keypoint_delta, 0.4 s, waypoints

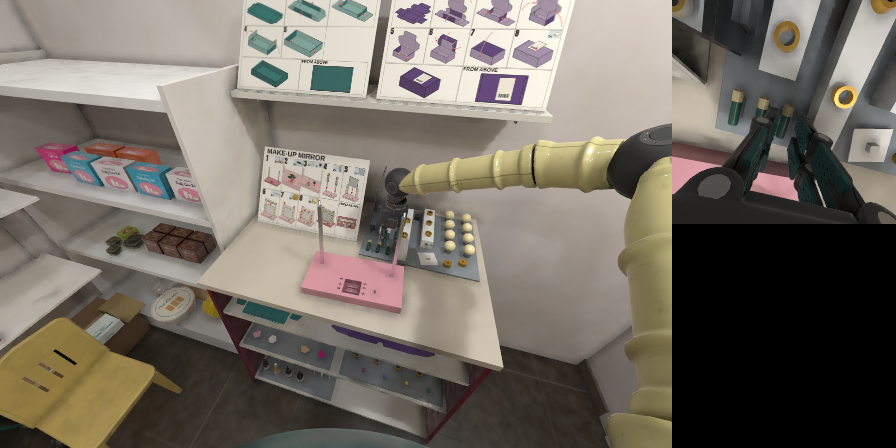R 185 617 668, 0 100 0, 95 0 -31, 22. Base. Camera 676, 0 63 78, 100 0 0

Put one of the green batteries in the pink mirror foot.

R500527501500501500500501499 B500500500
